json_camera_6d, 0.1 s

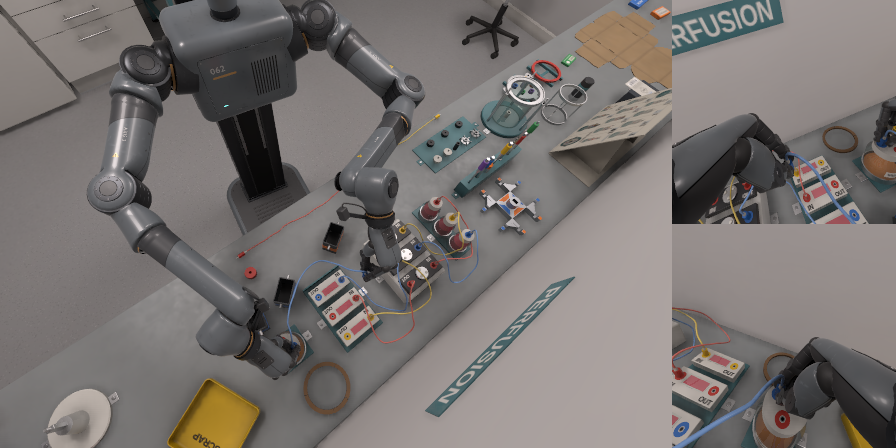R -110 308 794, 23 12 97, 60 76 -24, 0, tips 13 38 123, 24 55 126, 6 44 121, -14 43 56. L 74 114 767, -34 57 75, -61 -74 28, 0, tips 17 -40 123, 24 -59 127, 6 -31 113, -14 -43 56. Base. Camera 1780, 6 -40 -92
{"right": {"position": [-0.110, 0.308, 0.794], "rotation": [0.762, -0.638, -0.108, 0.604, 0.761, -0.238], "gripper": 0.000, "thumb": [0.013, 0.038, 0.123], "index": [0.024, 0.055, 0.126], "middle": [0.006, 0.044, 0.121], "ring": [-0.014, 0.043, 0.056]}, "left": {"position": [0.074, 0.114, 0.767], "rotation": [-0.712, 0.365, -0.600, -0.615, -0.737, 0.282], "gripper": 0.000, "thumb": [0.017, -0.040, 0.123], "index": [0.024, -0.059, 0.127], "middle": [0.006, -0.031, 0.113], "ring": [-0.014, -0.043, 0.056]}, "base": [0.000, 0.000, 0.000]}

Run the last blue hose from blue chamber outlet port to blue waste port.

{"right": {"position": [-0.110, 0.308, 0.795], "rotation": [0.764, -0.636, -0.106, 0.603, 0.764, -0.230], "gripper": 0.000, "thumb": [0.026, 0.085, 0.091], "index": [0.021, 0.020, 0.107], "middle": [0.006, 0.029, 0.109], "ring": [-0.013, 0.043, 0.056]}, "left": {"position": [0.075, 0.117, 0.767], "rotation": [-0.712, 0.366, -0.600, -0.615, -0.738, 0.279], "gripper": 0.000, "thumb": [0.024, -0.080, 0.098], "index": [0.021, -0.015, 0.102], "middle": [0.006, -0.028, 0.110], "ring": [-0.013, -0.043, 0.056]}, "base": [0.000, 0.000, 0.000]}
